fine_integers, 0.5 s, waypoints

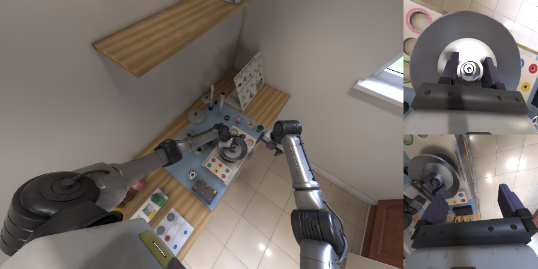R 628 -45 1082, 0 0 -100, 0 -100 0, 94. L 594 94 913, 14 -63 -77, -98 -22 0, 43. Base. Camera 209 41 1714, 36 30 -88, 64 -77 0
62810,-4477,108170,31413,3,2,9400,59376,9441,91266,20335,-16301,7395,4319,0,0,0

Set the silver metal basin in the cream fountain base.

62823,-4475,108181,31414,3,2,9400,59348,9491,91287,20333,-16295,7373,5675,0,0,0
